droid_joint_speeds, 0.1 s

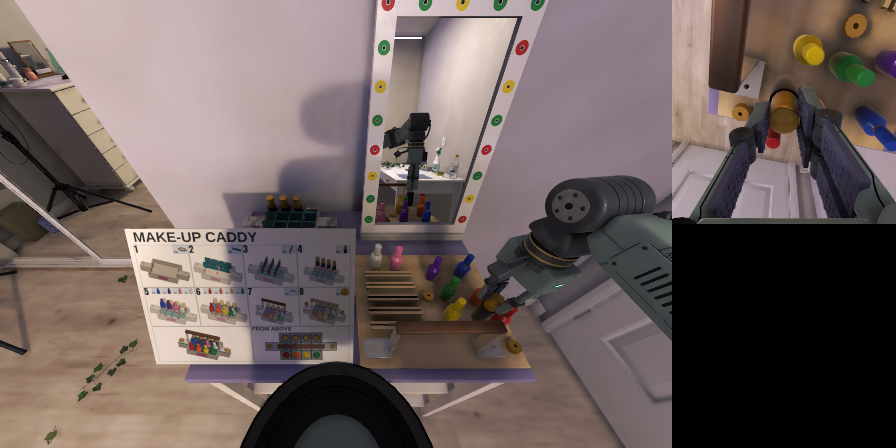R joints 116 102 -75 120 108 -97 82, 459 -324 131, 0 -1 -100, 97 25 0, 23. Torso joints 601. Base. Camera 238 0 554, 72 0 -70, 1 -100 0

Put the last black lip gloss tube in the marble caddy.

[-0.17, 0.39, 0.34, -0.26, 0.47, -0.18, 0.10, 0.84, -0.006, 0.000, 0.000, 0.00]
